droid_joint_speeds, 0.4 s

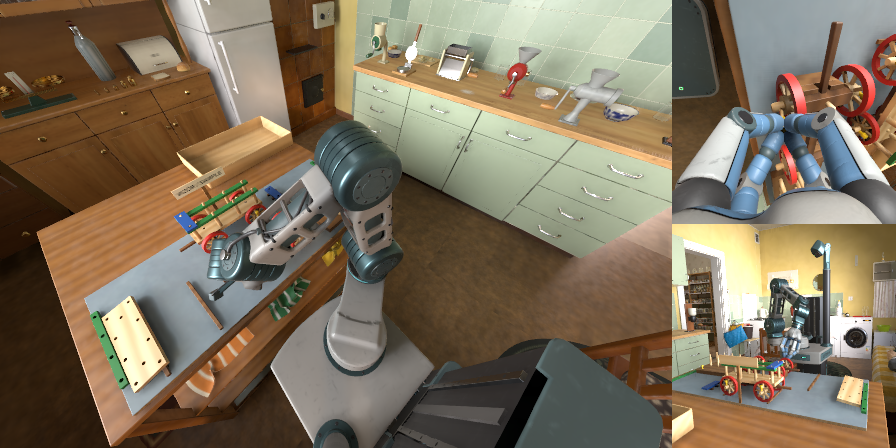R joints 53 -129 6 128 35 46 89, 370 82 893, 37 -18 -91, 69 -60 40, 6, tips 0 -13 157, 13 0 157, 0 12 157, -12 0 157. Torso joints 524. Base. Camera -2 114 1490, 47 -40 -79, -65 -76 0

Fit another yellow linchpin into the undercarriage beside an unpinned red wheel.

[-0.12, 0.19, -0.01, 0.04, -0.11, 0.00, 0.02, 1.00, 0.000, 0.000, 0.000, 0.000, 0.000, 0.000, 0.000, 0.000, 0.000, 0.000, 0.000, 0.000, -0.001, 0.000, 0.000, 0.000]
